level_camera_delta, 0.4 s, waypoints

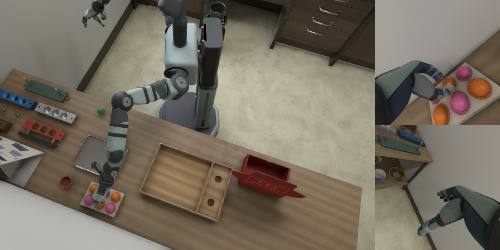R -506 1155 1114, 0 100 0, -100 0 -2, 81, tips 13 -10 103, 18 89 104, 3 90 105, -11 90 102. L -391 1275 184, -23 97 -7, 32 14 93, 31, tips 12 -17 105, 20 -61 106, 5 -60 106, -8 -34 55. Base. Camera 1354, 2 92 40, 100 -2 0

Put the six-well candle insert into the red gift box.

L500525500500500500486t501492499i500508499m500507499r500500499 B500500500
